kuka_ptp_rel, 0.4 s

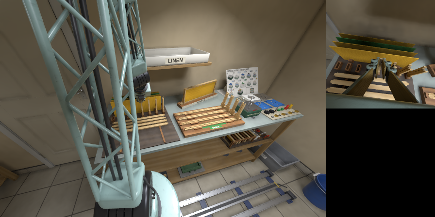R joints 104 10 145 148 16 -160, -71 -604 176, -1 -64 -77, -100 1 0, 9. Torso joints 35. Base. Head -106 37. Camera -44 127 629, -22 -77 -60, -96 27 0

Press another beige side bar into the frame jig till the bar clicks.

PTP_REL {A1 1.13, A2 -3.21, A3 -0.63, A4 -10.80, A5 -2.79, A6 10.15}
GRIP(0.0)
